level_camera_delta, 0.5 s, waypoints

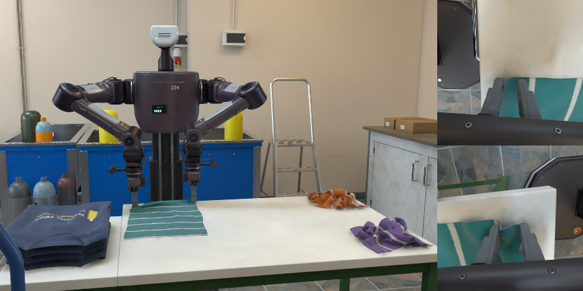R -337 535 1813, 0 100 0, -16 0 99, 27. L -103 527 1878, 1 100 -6, 15 -6 -99, 20. Base. Camera 1349, 0 16 99, 100 0 0

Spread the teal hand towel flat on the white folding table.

R498501509500500500515 L498502513504500500503 B500500500
